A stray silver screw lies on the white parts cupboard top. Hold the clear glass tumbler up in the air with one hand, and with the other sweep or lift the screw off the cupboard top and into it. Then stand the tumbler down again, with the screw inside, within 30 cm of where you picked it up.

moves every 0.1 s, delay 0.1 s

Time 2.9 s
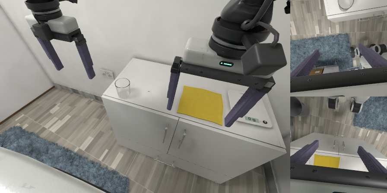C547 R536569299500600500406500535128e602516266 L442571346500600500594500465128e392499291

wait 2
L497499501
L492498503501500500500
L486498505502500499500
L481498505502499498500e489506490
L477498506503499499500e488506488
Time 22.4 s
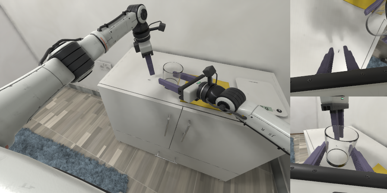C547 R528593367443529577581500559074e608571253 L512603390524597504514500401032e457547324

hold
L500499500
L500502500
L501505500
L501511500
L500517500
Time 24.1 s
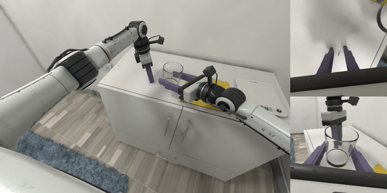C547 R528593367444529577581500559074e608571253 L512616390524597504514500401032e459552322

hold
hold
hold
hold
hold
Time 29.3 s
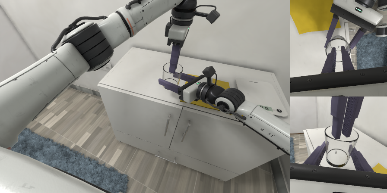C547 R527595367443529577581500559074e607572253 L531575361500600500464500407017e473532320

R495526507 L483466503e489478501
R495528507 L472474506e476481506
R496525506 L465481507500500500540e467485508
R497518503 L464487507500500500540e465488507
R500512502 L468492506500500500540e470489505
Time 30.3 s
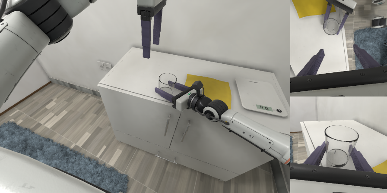C547 R525610371443529577581500559074e603573257 L510560366500600500464501407114e453520323

hold
hold
L500500500
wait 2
R500503500500500499540
R500503500500500499540
R501503500500500500540
R501503500500500500540
R501503500500500499540
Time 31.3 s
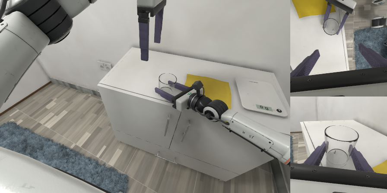C547 R525610371443529577581500559078e603572257 L510560366500600500464501407128e453520323

R500500500500500500539
R499499500500500500500
hold
hold
hold
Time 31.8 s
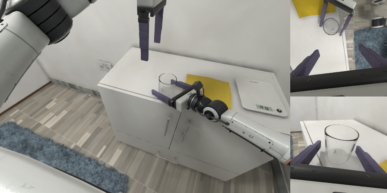C547 R525610371443529577581500559114e602573257 L509560366500600500464501407128e453520323

hold
hold
R502500497
R506499492
R512496485
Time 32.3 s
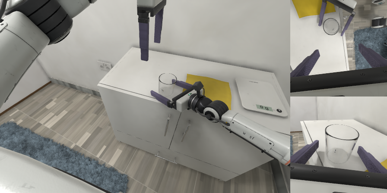C547 R526610369443529577581500559128e604574255 L510560366500600500464501407128e453520323

R518493476
R522490470
R523485468
R521480469
R518476473
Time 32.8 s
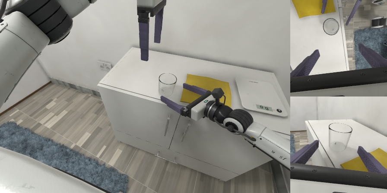C547 R538603354444529577581500559128e616575239 L510560366500600500464500407128e453520323

R513477480e518486482
R508482487e513487490
R504489494
R501496498
hold
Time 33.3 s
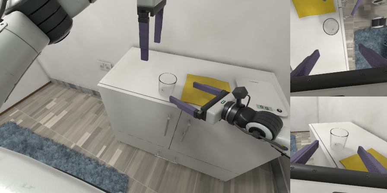C547 R542595348444529577581500559128e622571233 L510560366500600500464500407128e453520323

hold
hold
hold
hold
hold
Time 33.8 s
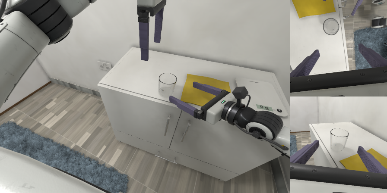C547 R542595348443529577581500559128e622571233 L510560366500600500464501407128e453520323

hold
hold
hold
hold
hold
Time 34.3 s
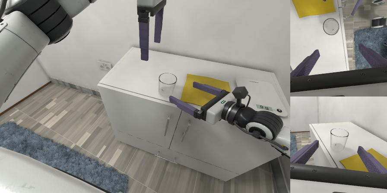C547 R542595348443529577581500559128e622571233 L510560366500600500464501407128e453520323

done
